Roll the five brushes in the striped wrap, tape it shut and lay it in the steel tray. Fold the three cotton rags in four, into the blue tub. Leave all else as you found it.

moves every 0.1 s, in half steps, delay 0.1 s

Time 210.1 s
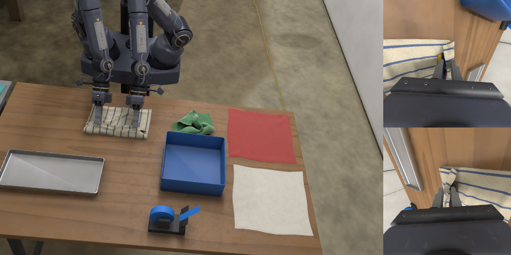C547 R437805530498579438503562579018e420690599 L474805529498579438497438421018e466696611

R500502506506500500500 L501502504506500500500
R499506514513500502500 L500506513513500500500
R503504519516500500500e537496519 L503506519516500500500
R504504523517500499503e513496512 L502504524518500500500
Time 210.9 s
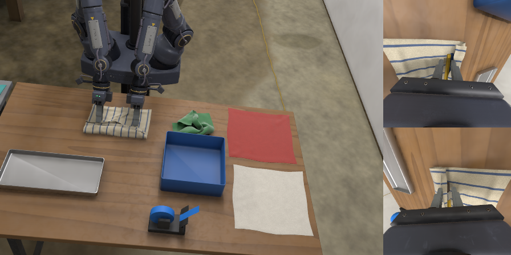C547 R438807536498589455503545589024e416689600 L475807536499589455497455411025e492689602

R502502524520500499500 L499500524518500500500e569502473
R502502527518500500500 L501500526518500500500e557504478
R501498538520500499506 L503498537521500500506
R502494551524500498500 L501494554526500499500
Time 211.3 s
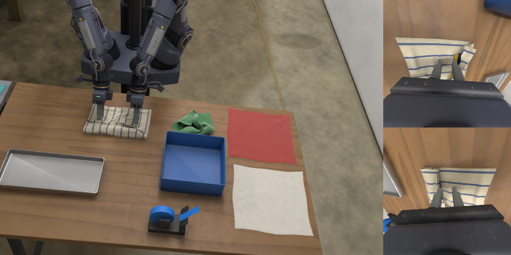C547 R438807542499595468503532595030e406690598 L475807541499595467497467405030e504689598

R501492560528500499504 L501492560528500499504
R501490557528500499500 L501492557528500499500
R501492541521500500500 L501492541521500500500
R501496520510500499500 L500496521510500499500
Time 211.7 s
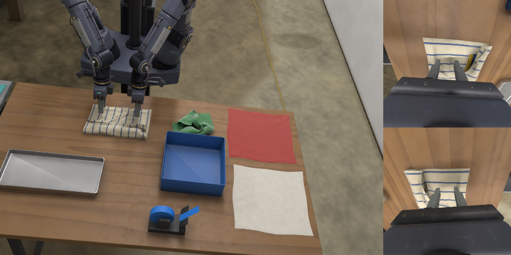C547 R438806553499599487503513599034e400690599 L475806552500599487497487401034e512689598

hold
hold
hold
R502508509506500500500 L501508507506500500500
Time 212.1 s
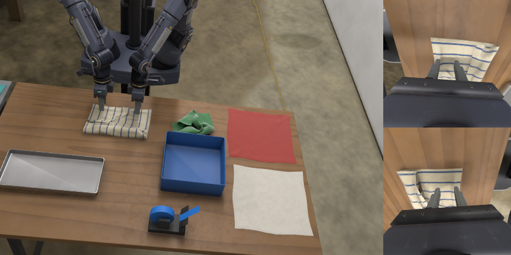C547 R438805555500599489503511599034e400691599 L475805554500599489497489401034e512689598

R503516516513500500500 L499516514511500501500
R503522516514500498500 L497522515516500500500
R502524514513500500500 L498522513513500500500
R502520512 L499520508507500499500
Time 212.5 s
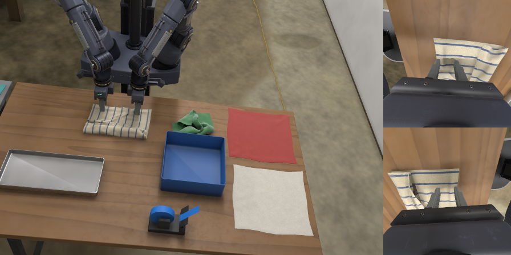C547 R439809557500600498504502600034e400694594 L475809556500600498497498400034e512692593

R500514506 L501516504
R500510503 L501512502
R501508502 L501508502
R501504502
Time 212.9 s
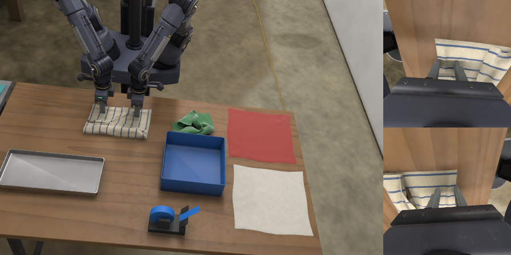C547 R439812558500600500503500600034e401695593 L475812557500600500497500400034e511693591

R500504500500500500493 L501502502500500500493
L500502500
R500504497 L500502497
R499504493500500500504 L500502494500500500504
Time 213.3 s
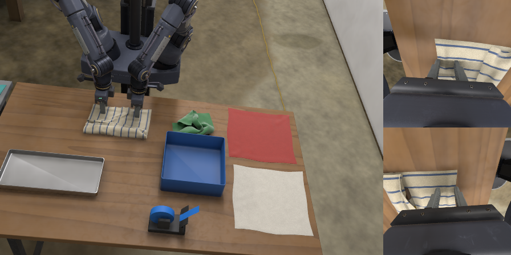C547 R439812558500600500503500600027e401695592 L475812557500600500497500400028e511693591

R498502491500500500493 L501502492500500500493
R499502490 L501502489
R499502490 L499502490
R499502493498500501504 L499502493
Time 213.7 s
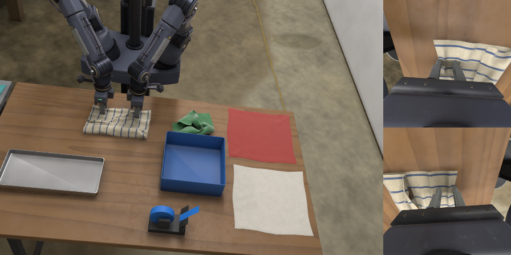C547 R439812556500600500503500600028e400696591 L475812554500600500497500400021e511694590

R499502496 L499502496498500501493
R500502497500500500493 L500502497
R500502500 L502502499500500500495
R501502502500500500493
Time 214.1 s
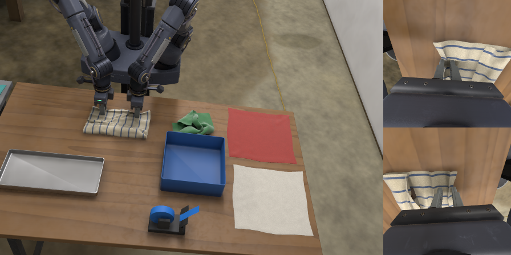C547 R439812555500600500503500600022e400696591 L475812554500600500497500400009e511694589

L500502500499500498497
R500502503500500500493
R498502501500500500495 L500502503498500501497
hold
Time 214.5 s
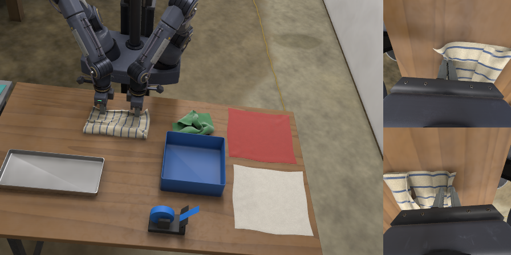C547 R439812555500600500503500600012e400696591 L475812554500600500497500400002e511694589

L501502502500500500500
R500502503500500500497 L501502502500500500504
hold
R500502503500500500497
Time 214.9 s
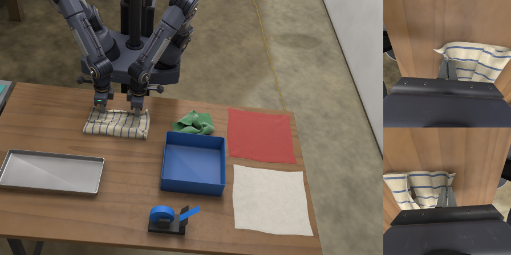C547 R439812555500600500503500600003e400696591 L475812554499600500497500400002e511694589

hold
hold
R500494500500500500504 L500494500502500499500
R500484497503500500500 L500484497504500499500
R501472492504500499500 L499472493504500499500
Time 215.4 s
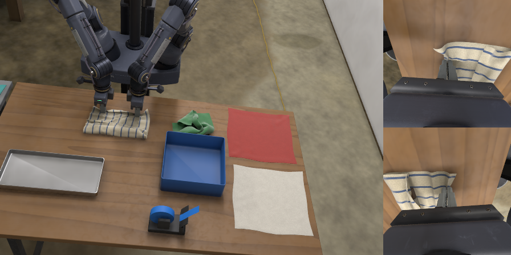C547 R439812555500600501503499600002e400696591 L475812553500600501497501400002e512694590

R498466486506500500500 L501464489506500500500
R497462479508500501500 L499462480508500501500
R501462470513500500500 L499462472513500500500
R499468462517500499500 L499468462517500499500
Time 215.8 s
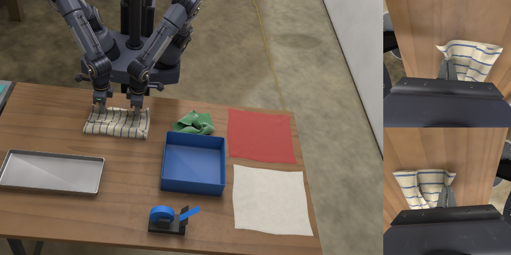C547 R439804550500600506503494600002e398696591 L475804550500600506497506400002e514694589

R498476454517500499500 L498476454517500499500
R498486452517500499500 L497486450516500500500
R498496449518500500500 L498494449516500500500
R498500449517500501500 L498500449518500500500
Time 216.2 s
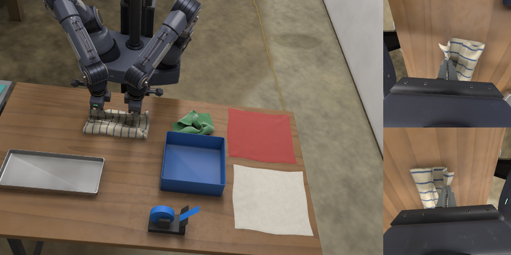C547 R438800540501598520503480598002e399704582 L474800539500598519497519402002e512702581

R498500449516500500500 L498502449518500500500
R498504452516500500500 L498506452516500500500
R500510453516500500500 L500510453514500498500
R499516459513500500500 L499514459513500500500
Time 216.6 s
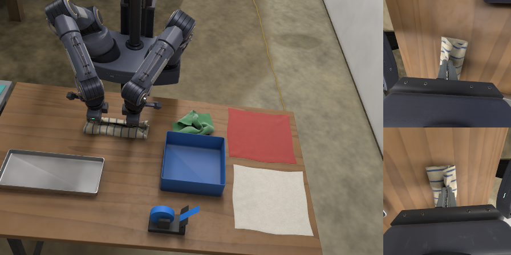C547 R438801528501595533503467594002e404717572 L474801527501595532497532405002e508715570

R499518464511500501500 L499518464512500498500
R498518470510500499500 L499518472510500499500
R499518474507500499500 L501518476507500499500
R499514483506500500500 L500514482506500500500
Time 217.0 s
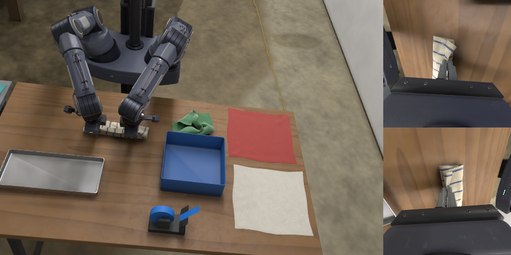C547 R438805520502591541503459591002e409729566 L474804520501591541497541409002e503727564

R501508489506500500500 L500510487506500500500
R500504494
L500500500502500499500
L500498503
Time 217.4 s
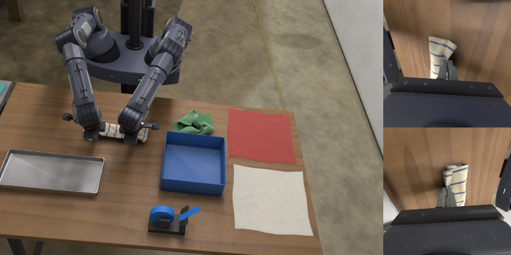C547 R438807518501590544503456590002e411734564 L473806517501590544497544410002e501733562

hold
hold
R500502500500500500516 L500500500500500500516
R500504497500500500517 L500504497498500501500
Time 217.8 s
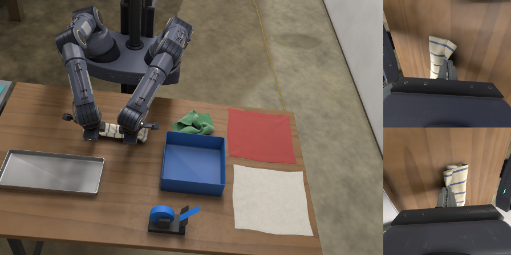C547 R438807517501590544503456590002e411734564 L473807517501590544497544410004e501733562

R499506493490500501500 L501506492490500501500
R500506487482500500500 L500508487482500500510
R500504484477500501500 L500506484477500501500
R499506480477500501500 L499506480476500502500
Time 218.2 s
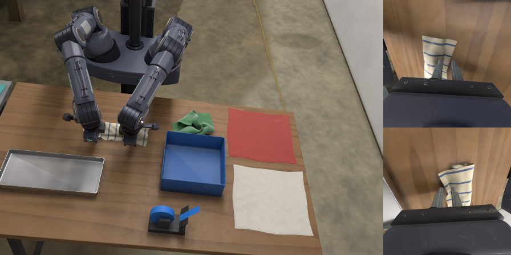C547 R437808515501594534503466594019e409730565 L473808514501594534497534406020e502729563

R499504477479500500500 L499502477477500501500
R501502476482500500503 L499500474482500500500
R499500474483500501500 L499500474483500501500
R499500474483500501500 L501500476483500501504
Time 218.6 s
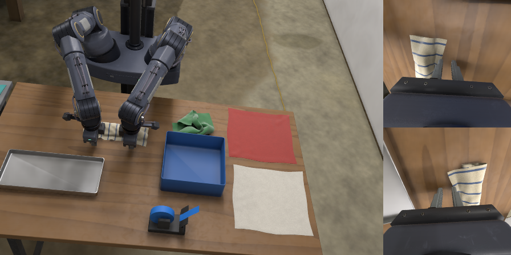C547 R437809509500598520503480598022e409727567 L473809508500598520497520402020e503725565

R499500480482500500500 L499500480482500500500
R500496487482500500515 L498498486483500499517
R499484496484500500500 L500484494484500500500
R500472503487500500514 L503472503487500500513
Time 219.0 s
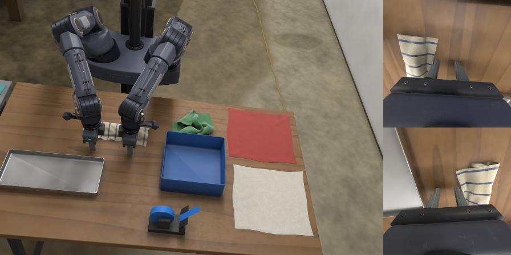C547 R437808506500600507503493600037e407722569 L473808505500600507497507400037e504721567

R499464508487500500500 L501462510487500500500
R500464516490500501511 L499464517490500501511
R503472534 L499472533493500501500
R507484552497500500511 L497484549497500500511
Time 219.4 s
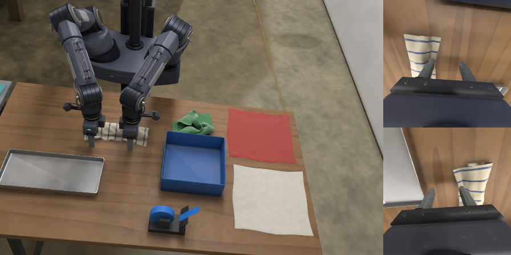C547 R438801511500600500503500600068e405713574 L473801510500600499497499400068e507711573

R510490568 L495490568500500500500
R511492577500500500511 L494492579500500500511
R510494568 L496494566
R508496553 L496496551
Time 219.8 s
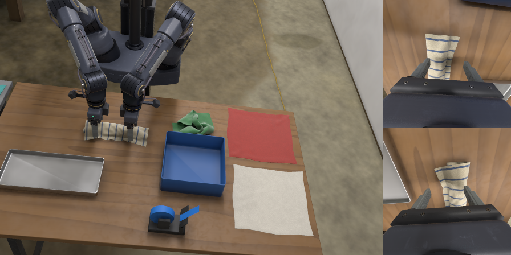C547 R440800524500600499503501600084e403704582 L472800523500600499497499400084e509702580

R503498529 L498498525
L498500510
hold
hold
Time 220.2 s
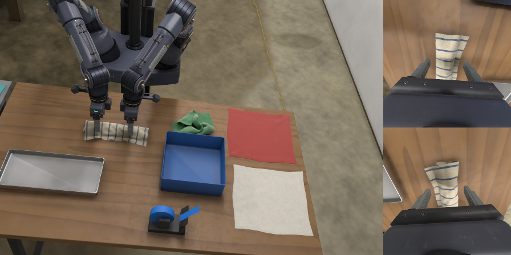C547 R440800527500600500503500600084e402702584 L471800526500600499497499400084e509701582

R503508503500500500497 L501508504501500502497
R504520507500500500496 L500520506500500500496
R504528507 L498528507
R502534506 L499532508500500500500
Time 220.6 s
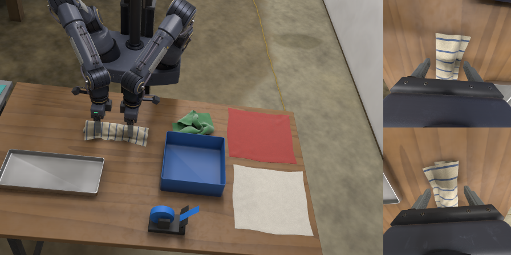C547 R441804528500600500503500600079e403703583 L471804527500600500497500400084e509702581

R501532504 L501532504
R500528503 L501530502
R500522503 L501522502
R501516502 L501514502
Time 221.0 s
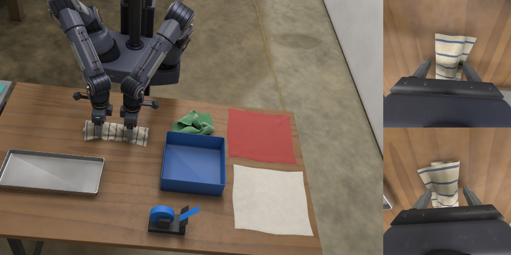C547 R441811529500600500503500600080e404706580 L471811527500600500497500400080e508704578

R500506500 L500506503
L500502503
hold
R501498502500500500497 L501498502500500500497
R501498502500500500496 L501498502500500500496
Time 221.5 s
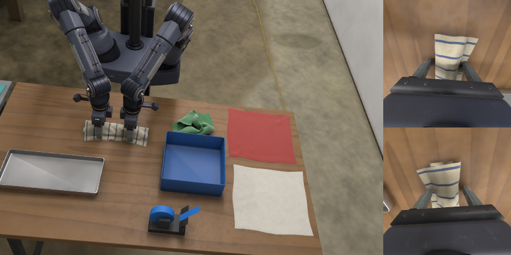C547 R441812528500600500503500600080e404706580 L471812527500600500497500400080e508705578

hold
R500500503
L498498501500500500497
hold
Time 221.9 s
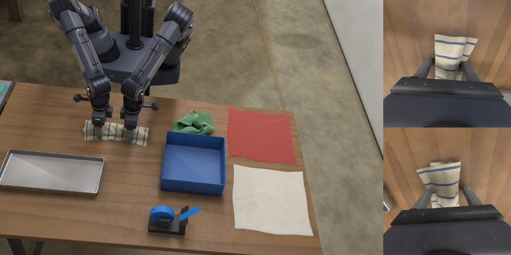C547 R441812528500600500503500600080e404706580 L471811527500600500497500400073e508705578

L500500503500500500497
R501498502500500500497
L501498502500500500497
R500498503500500500497
